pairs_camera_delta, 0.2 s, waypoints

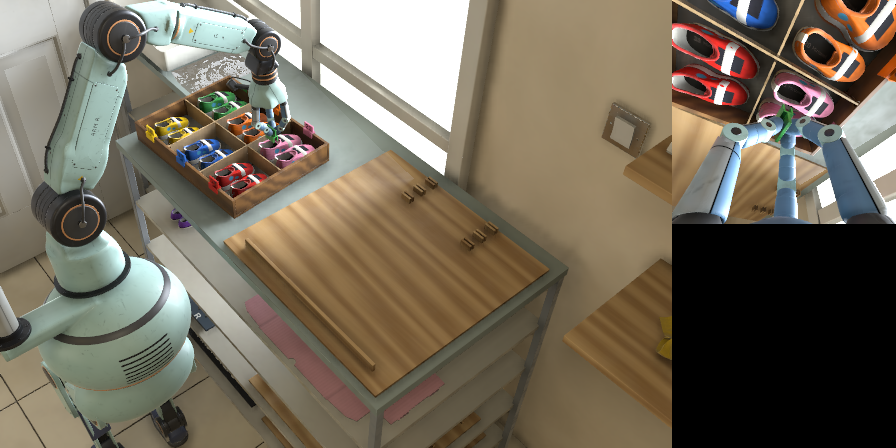R -155 -232 1915, 5 70 71, 75 -50 44, 1, tips 0 -9 146, 5 5 144, -4 8 146. Base. Camera 2144, 1 -70 -71

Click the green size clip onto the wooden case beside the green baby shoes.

position x=-21 y=-43 z=+43 rotation rx=+0.7 ry=-0.2 rz=-0.5 grip=+27 thumb thumb_x=+0 thumb_y=+25 thumb_z=-17 index index_x=-25 index_y=-16 index_z=-22 middle middle_x=+28 middle_y=-22 middle_z=-28 | base forward=+0 left=+0 turn_left=+0.0
